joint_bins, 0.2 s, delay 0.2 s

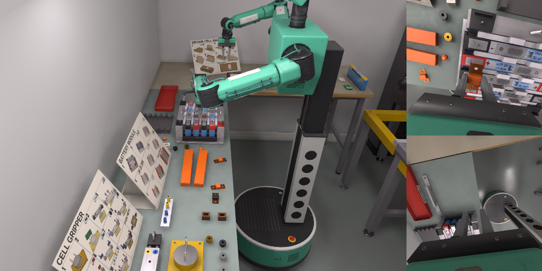R joints 53 103 -61 127 -88 80 116, 358 -507 349, -1 0 -100, -100 0 1, 26. L joints 74 12 -100 93 73 -77 -96, 507 -43 166, -1 0 -100, 1 -100 0, 30. Torso joints 866. Base. Camera 449 1534 1056, 2 -84 -55, -100 -3 1

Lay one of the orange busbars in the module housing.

128 128 128 128 128 128 128 60 128 128 128 127 128 128 128 40 128 128 128 128
